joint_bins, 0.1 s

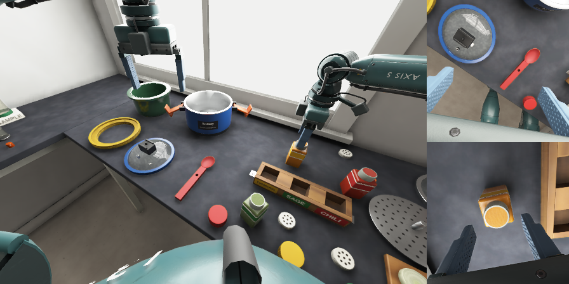R joints 111 39 -114 86 -73 81 -28, 522 -221 117, 0 0 -100, -94 34 0, 60. L joints 129 35 -110 84 -60 97 -135, 484 193 280, 0 0 -100, 0 -100 0, 110. Torso joints 307. Base. Camera 112 10 441, 73 9 -67, 12 -99 0

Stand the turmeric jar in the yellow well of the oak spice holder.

126 129 127 129 127 126 128 138 128 128 128 128 128 128 128 255 128 128 128 128
